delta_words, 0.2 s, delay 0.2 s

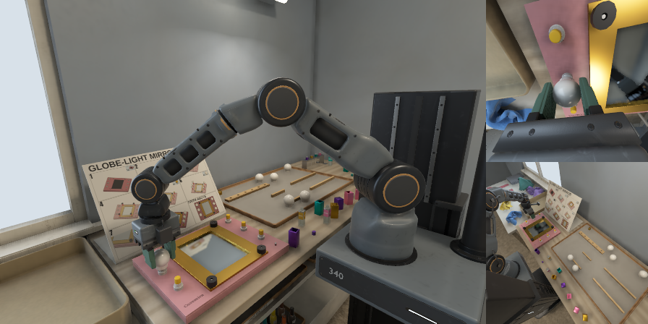R -216 379 553, 0 100 0, 72 0 70, 41. Base. Camera 450, -1 25 97, 100 3 0

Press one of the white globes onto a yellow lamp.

R down 20 close 10
